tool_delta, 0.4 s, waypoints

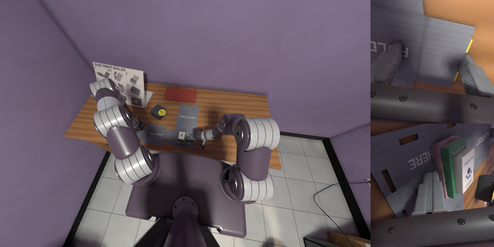R 30 861 345, -77 63 12, -63 -78 9, 0. L -338 862 398, 3 100 0, -99 3 14, 89. Base. Camera 1596, 0 88 48, 100 0 0

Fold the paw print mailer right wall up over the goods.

R502495505502501501500 L503489502498501500499 B500500500
